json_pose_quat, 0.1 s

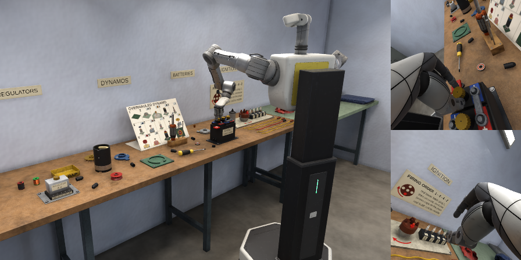R 586 -277 1092, 70 -5 -72, 71 -5 70, 18, tips 15 26 134, 16 75 135, 7 46 79, -11 43 71. L 567 202 966, 0 0 -100, 55 -83 0, 11, tips 16 -32 134, 17 -71 136, 7 -49 68, -11 -47 60. Base. Camera -1278 1157 1538, 88 -37 -30, -39 -92 1
{"right": {"position": [0.586, -0.277, 1.092], "rotation": [0.275, 0.676, 0.633, 0.258], "gripper": 0.018, "thumb": [0.015, 0.026, 0.134], "index": [0.016, 0.075, 0.135], "middle": [0.007, 0.046, 0.079], "ring": [-0.011, 0.043, 0.071]}, "left": {"position": [0.567, 0.202, 0.966], "rotation": [0.002, -0.958, -0.288, 0.001], "gripper": 0.011, "thumb": [0.016, -0.032, 0.134], "index": [0.017, -0.071, 0.136], "middle": [0.007, -0.049, 0.068], "ring": [-0.011, -0.047, 0.060]}, "base": [0.000, 0.000, 0.000]}

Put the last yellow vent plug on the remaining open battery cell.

{"right": {"thumb": [0.015, 0.027, 0.134], "middle": [0.007, 0.047, 0.080]}, "left": {"position": [0.569, 0.202, 0.966], "rotation": [0.002, -0.877, -0.480, 0.001], "gripper": 0.012, "thumb": [0.016, -0.031, 0.134], "index": [0.017, -0.071, 0.135], "middle": [0.007, -0.048, 0.068], "ring": [-0.011, -0.046, 0.061]}}
